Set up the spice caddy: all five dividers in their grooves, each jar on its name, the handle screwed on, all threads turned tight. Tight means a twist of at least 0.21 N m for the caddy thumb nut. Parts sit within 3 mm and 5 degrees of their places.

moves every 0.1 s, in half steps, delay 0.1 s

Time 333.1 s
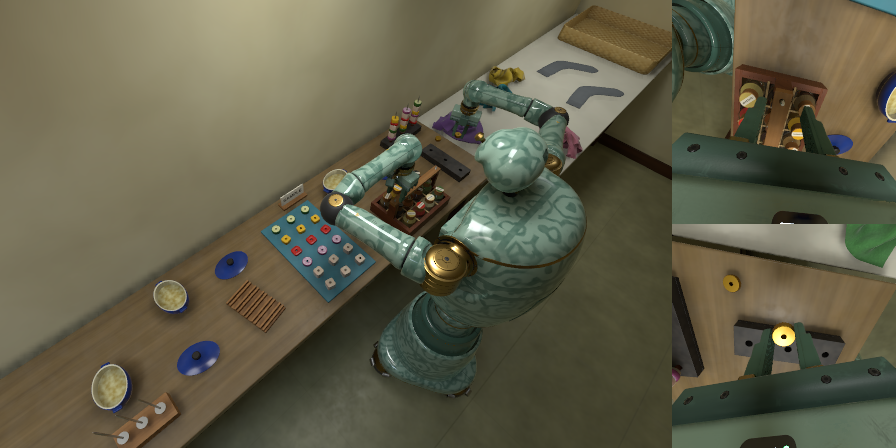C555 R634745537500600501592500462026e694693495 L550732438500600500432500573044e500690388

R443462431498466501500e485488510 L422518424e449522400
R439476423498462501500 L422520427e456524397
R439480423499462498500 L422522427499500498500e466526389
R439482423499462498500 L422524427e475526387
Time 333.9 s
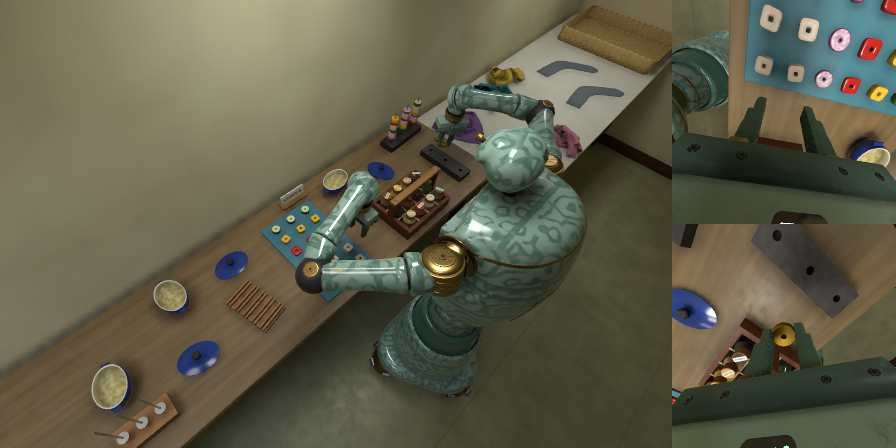C555 R609735506500600501599500514026e683691501 L520741409501600500432500573044e489699348

R440482425499462498500 L491502492
R442484426497462500500
R439484426498462501500
R440484425498464501500
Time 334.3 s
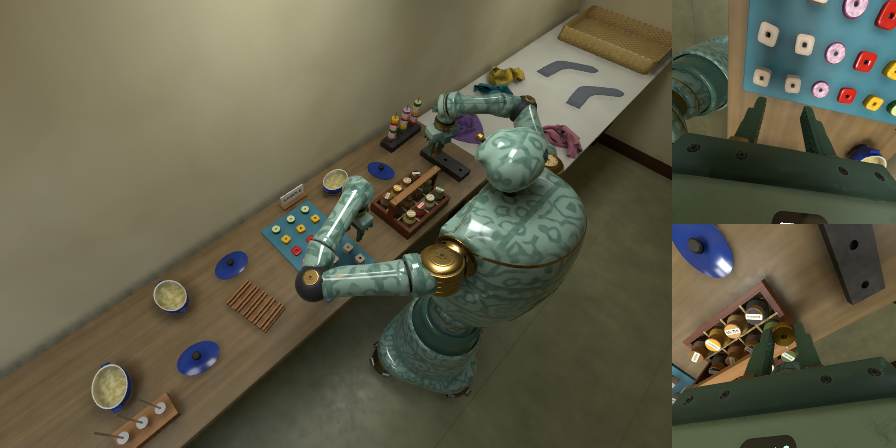C555 R594731488500600500589500545026e663689505 L517741407500600500432500573044e489700342

R440486425500464500500
R440486425500462500500
R439486426498462501500
R440486425498462501500
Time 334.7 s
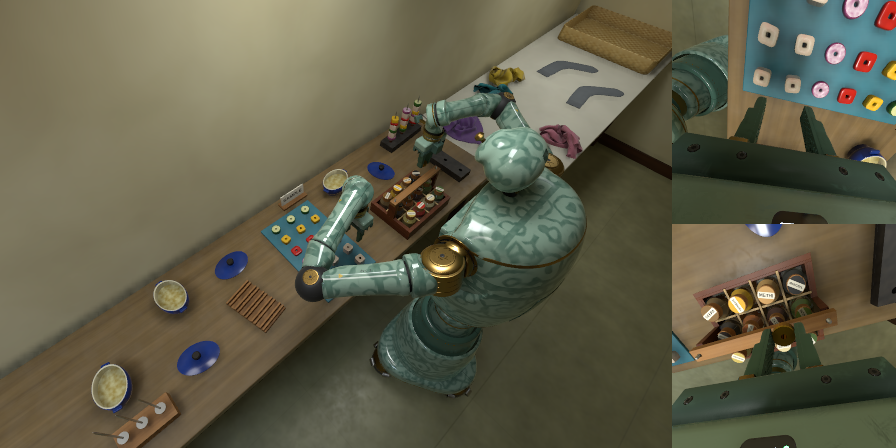C555 R582728473501600500575499566026e648687505 L517741407500600500432500573044e489700343

R440486425498464501500
R440486425500464503500
R439486426500462503500
R439486426500462500500e412502460
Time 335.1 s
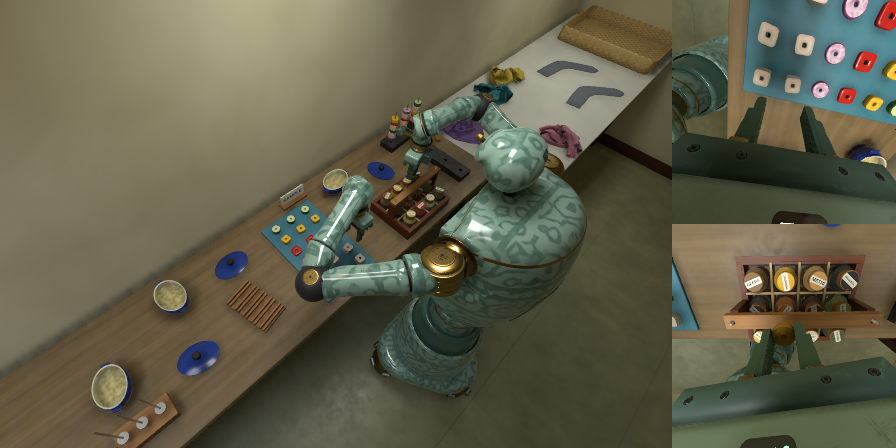C555 R567725454500600500550500587026e623685499 L517741407500600500432500573044e489700343

R443490428500464500500
R455508444498472501500
R471524464498480501500
R486520486500478503500
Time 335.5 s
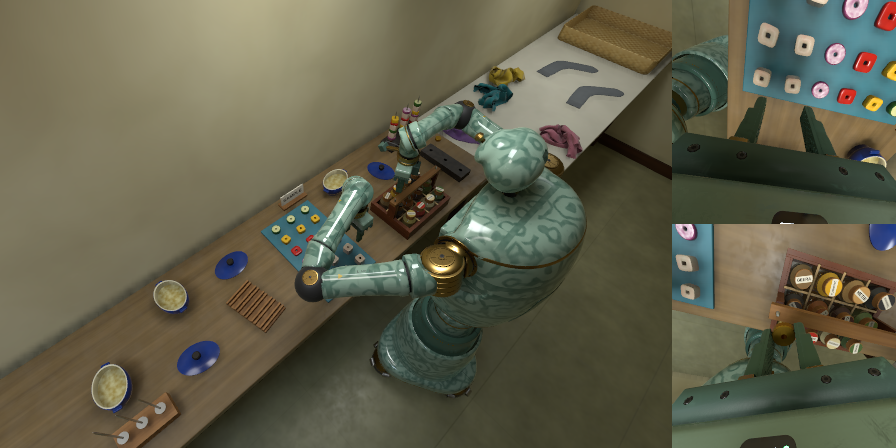C555 R558726442501600500531500595026e611686492 L517741407500600500432500573044e489700343

R498508497500470503500
R502500499500452500500
R500498500500434500500
R500498500500426500500
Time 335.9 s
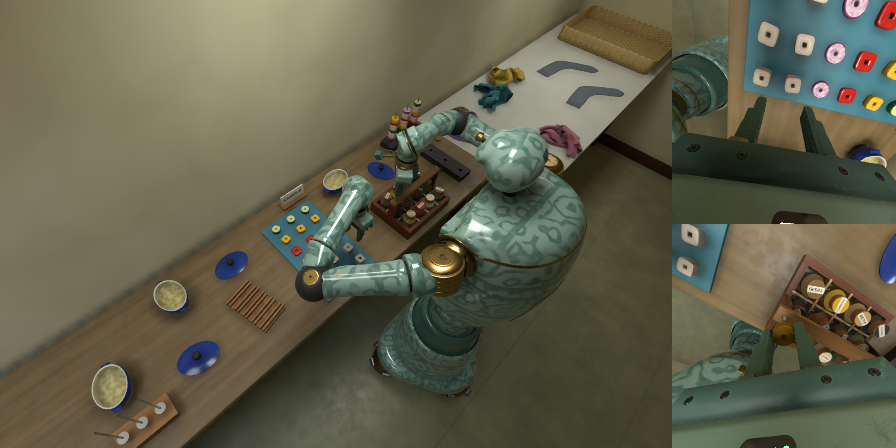C555 R557728441500600500500500600026e608691490 L517741407500600500432500573044e489700343

R501500502500430500500e499510498
R501500502500456500500
hold
hold
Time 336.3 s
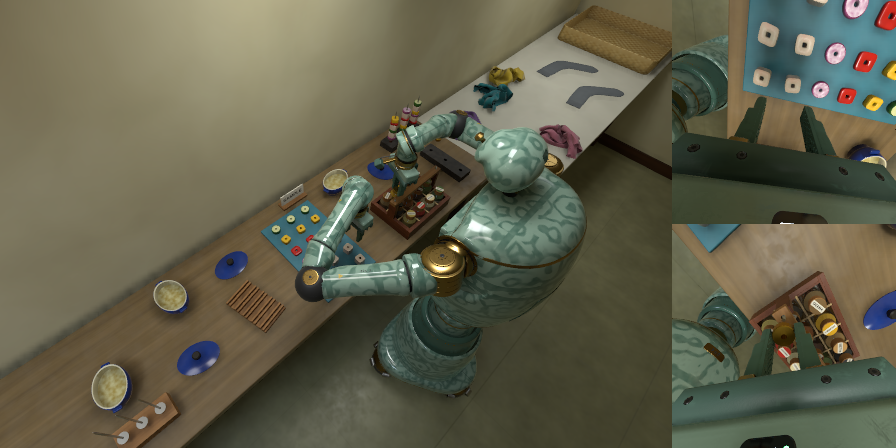C555 R557728442500600499460501592026e608694489 L517741407500600500432500573044e489700343

R503512498
R506526498
R504530499
R502530499
